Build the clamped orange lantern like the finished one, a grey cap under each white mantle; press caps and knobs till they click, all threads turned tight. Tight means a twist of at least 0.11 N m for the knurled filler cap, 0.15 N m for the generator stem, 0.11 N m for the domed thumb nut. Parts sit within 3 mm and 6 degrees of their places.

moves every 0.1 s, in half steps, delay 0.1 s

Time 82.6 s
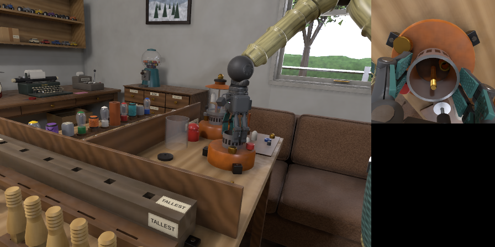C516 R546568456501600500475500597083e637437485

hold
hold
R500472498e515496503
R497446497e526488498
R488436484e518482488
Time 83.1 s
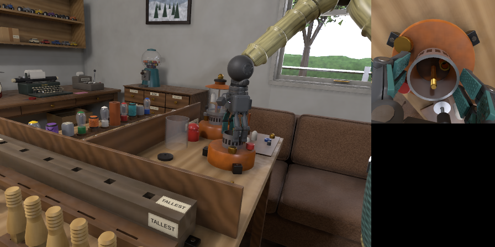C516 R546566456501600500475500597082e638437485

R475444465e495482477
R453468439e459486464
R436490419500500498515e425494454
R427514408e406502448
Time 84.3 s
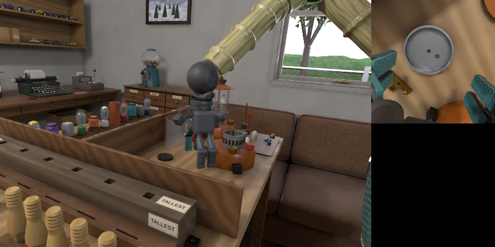C516 R512576411502600501475500597112e594443456

R493540489
R500518500
hold
hold
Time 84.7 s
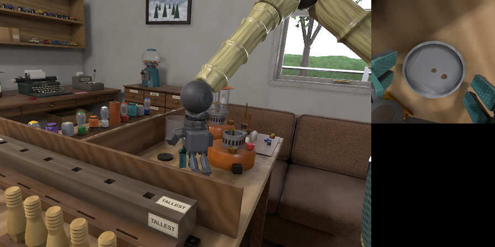C516 R509586408502600501475500597112e586448452

hold
R500516502
R500532502
R500532500
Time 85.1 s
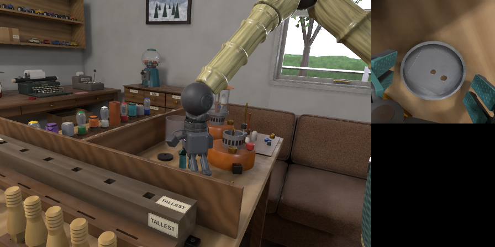C516 R510588408501600500475500597112e586448452

R500520498500502502500
hold
R500500500
hold
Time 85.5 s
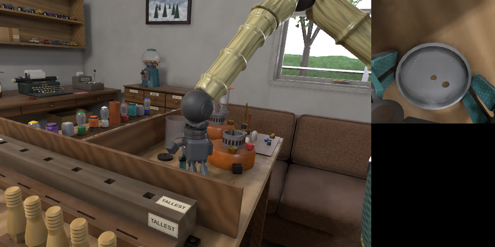C516 R509592408501600501475500597112e583450451

R500500500500500500460
R500500500500500500460
R500500500500500500460
R500500500500500500490
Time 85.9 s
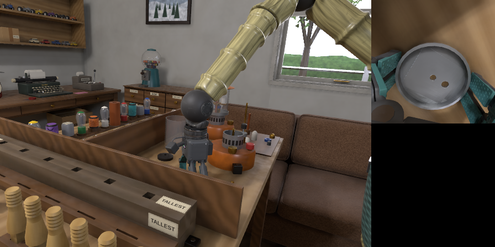C516 R509592408501600501475500597104e584450451

R500500500500500500490
R500500500500500500490
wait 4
R503474503500494500500
R509446510500486500500e536482531
R525424529500474500500
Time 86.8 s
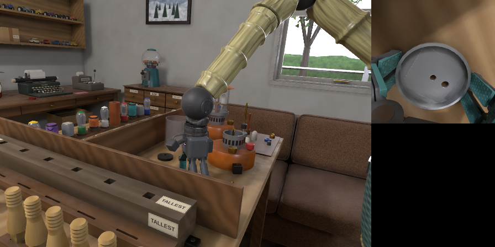C516 R509588408500600501472499596103e585449451

R541418552500464500500
R551420568500454498500
R559428575500448498500e596492595
R562436582500444498500
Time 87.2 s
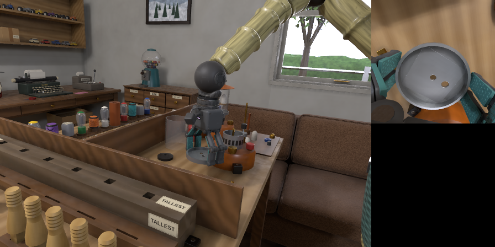C516 R519571420500600501446499584103e601443465

R563440584500440498500
R565444583501440498500e604512584
R565450585501444498500e607518580
R566458587501450498500e605520572
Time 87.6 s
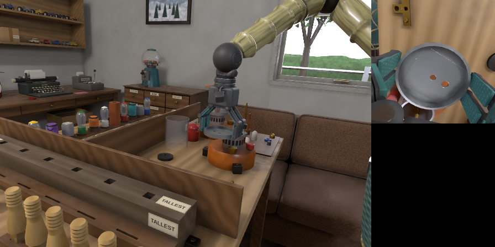C516 R532558438500600501415499553103e623444485

R562470582500456498500
R550492566500466498500
R538512547501476498500
R520524526502486500500
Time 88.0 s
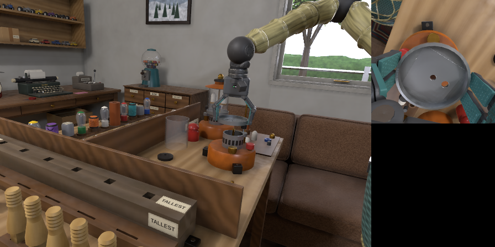C516 R544554454500600500403500526103e644449499

R506524509502492500500
R502516501
R500506500500498500500
hold
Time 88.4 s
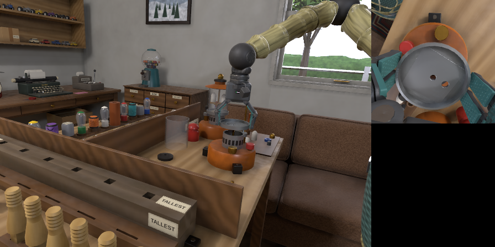C516 R546558456500600501402500521103e646451501

hold
R500504498e499508506
R500508498
R500512500
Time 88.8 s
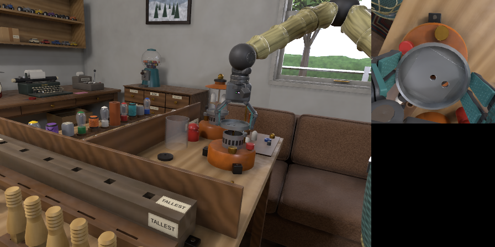C516 R546559456500600501402499521103e646452502

R500514500
R500516498
R500518498
R500516500
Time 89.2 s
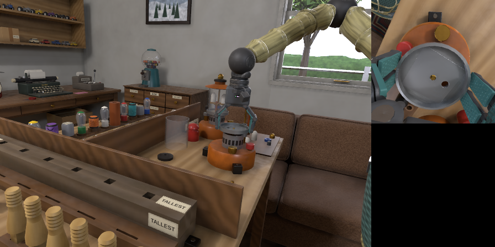C516 R546562456500600501402500520103e644453502

R500514500
hold
hold
hold
R500500500498500500510
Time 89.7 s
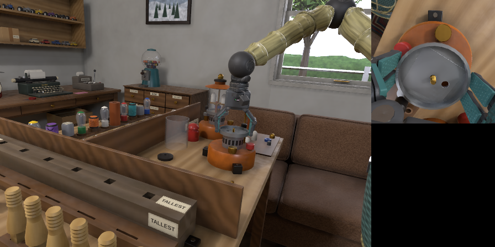C516 R546565456500600501402499520103e643454502

hold
R500500500500500500500
hold
hold
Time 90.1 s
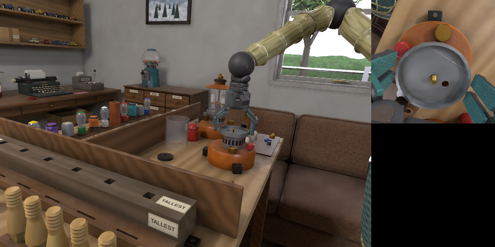C516 R546565456499600500402499520112e644454503

hold
R500474502
R506446507e530486497
R524424523e563484504
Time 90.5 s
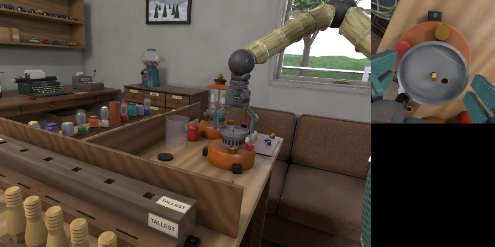C516 R546561457499600500402499520112e644453502

R543420543e586488509
R554424565e602498515
R562436580500498500478e605510518
R563450592e603518519
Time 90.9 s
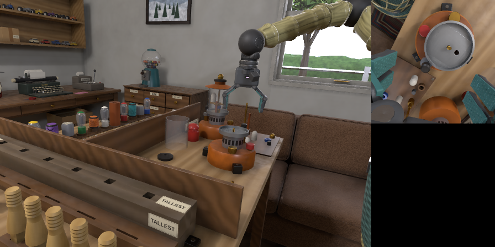C516 R556545467499600500402499520112e662451504

R560460599501500498460e595526519
R557472604501500498500
R552480609501498498474
R549490614e567536515
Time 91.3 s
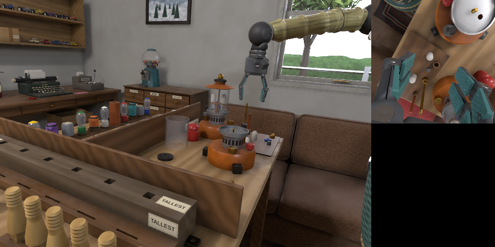C516 R568537489499600500402499519066e683457509

R544500617501500498468e557542517
R540512616e545542516
R533524615502500500500e535540517
R524540609502498500500e521538518
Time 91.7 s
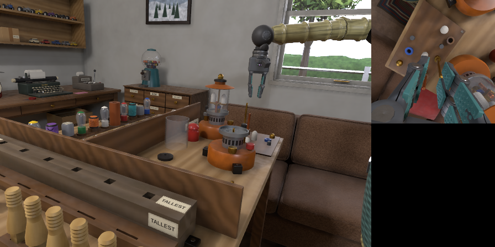C516 R578537514499600500402500519025e696466512

R517558599e506536517
R508572570e498534517
R501576539e493530516
R499562515
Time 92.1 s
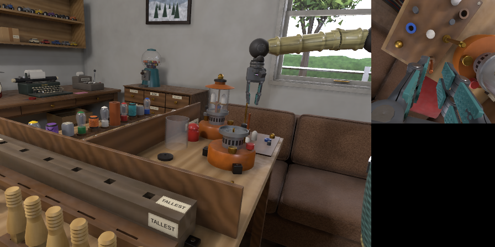C516 R581550532500600500402500518025e699474516

R499544502
R500522500
hold
hold
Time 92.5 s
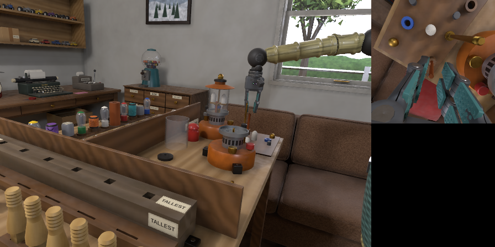C516 R581558533500600501402500518025e698477518

hold
R499526496
R497550497502500500500
R498554499
R500538498e498518509
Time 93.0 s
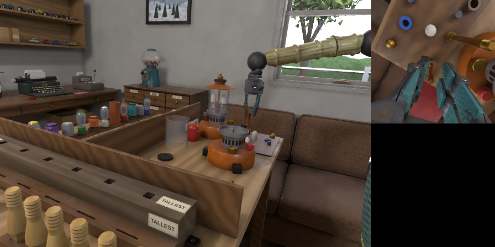C516 R581564533500600501402500518025e697478518

R501520498e501514506
R500506500
hold
R500498498500500500475
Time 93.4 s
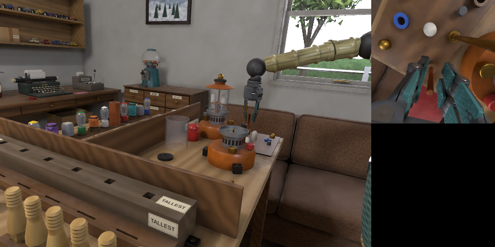C516 R581569533500600501402500518025e696480519

hold
hold
hold
hold
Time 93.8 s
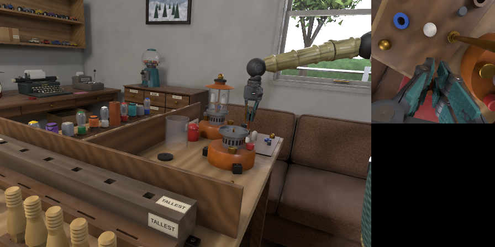C516 R581569533500600501402500518009e696480519

hold
R498474500
R500448498
R499426496
